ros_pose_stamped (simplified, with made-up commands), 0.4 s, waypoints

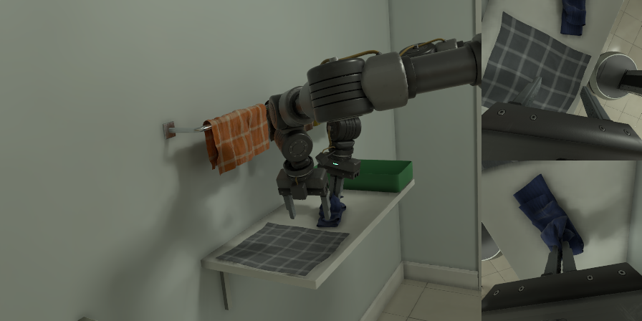R 644 -18 869, 20 1 -98, 98 0 20, 5. L 598 228 911, 6 -33 -94, -98 -19 0, 76. Base. Camera 41 1253 1339, 57 -79 -23, -82 -56 -12
right_pose: {position: {x: 0.6445, y: -0.0182, z: 0.8692}, orientation: {x: 0.704, y: 0.703, z: 0.077, w: 0.066}}
right_gripper: {position: 0.0054}
left_pose: {position: {x: 0.5979, y: 0.2279, z: 0.9111}, orientation: {x: 0.760, y: -0.628, z: 0.128, w: 0.109}}
left_gripper: {position: 0.0764}
base: {forward: 0.0000, left: 0.0000, turn_left: 0.000}

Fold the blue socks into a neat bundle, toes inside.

right_pose: {position: {x: 0.6409, y: -0.0372, z: 0.8907}, orientation: {x: 0.732, y: 0.676, z: 0.080, w: 0.032}}
right_gripper: {position: 0.0067}
left_pose: {position: {x: 0.5974, y: 0.2271, z: 0.9115}, orientation: {x: 0.764, y: -0.624, z: 0.126, w: 0.103}}
base: {forward: 0.0005, left: 0.0000, turn_left: 0.000}
